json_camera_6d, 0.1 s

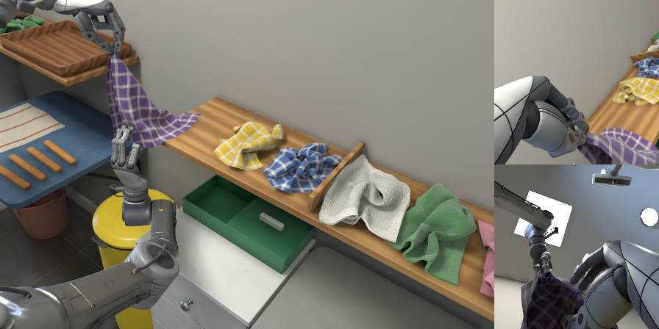R -289 -81 975, 24 -97 6, -17 -11 -98, 45, tips 14 20 134, 25 81 135, 7 81 135, -11 43 71. L -307 -267 879, 24 68 69, -87 46 -15, 0, tips 18 -47 133, 26 -57 135, 6 -55 134, -11 -46 61. Base. Camera 1637, 7 -80 -60
{"right": {"position": [-0.289, -0.081, 0.975], "rotation": [-0.955, -0.227, 0.193, -0.172, -0.107, -0.979], "gripper": 0.045, "thumb": [0.014, 0.020, 0.134], "index": [0.025, 0.081, 0.135], "middle": [0.007, 0.081, 0.135], "ring": [-0.011, 0.043, 0.071]}, "left": {"position": [-0.307, -0.267, 0.879], "rotation": [0.426, 0.568, -0.705, -0.872, 0.464, -0.154], "gripper": 0.000, "thumb": [0.018, -0.047, 0.133], "index": [0.026, -0.057, 0.135], "middle": [0.006, -0.055, 0.134], "ring": [-0.011, -0.046, 0.061]}, "base": [0.000, 0.000, 0.000]}

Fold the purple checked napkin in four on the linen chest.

{"right": {"position": [-0.290, -0.077, 0.975], "rotation": [-0.955, -0.227, 0.192, -0.172, -0.106, -0.979], "gripper": 0.027, "thumb": [0.016, 0.030, 0.134], "index": [0.025, 0.071, 0.135], "middle": [0.007, 0.071, 0.135], "ring": [-0.011, 0.044, 0.070]}, "left": {"position": [-0.307, -0.267, 0.879], "rotation": [0.426, 0.568, -0.705, -0.873, 0.464, -0.154], "gripper": 0.000, "thumb": [0.019, -0.064, 0.126], "index": [0.023, -0.048, 0.131], "middle": [0.006, -0.048, 0.130], "ring": [-0.011, -0.046, 0.061]}, "base": [0.000, 0.000, 0.000]}
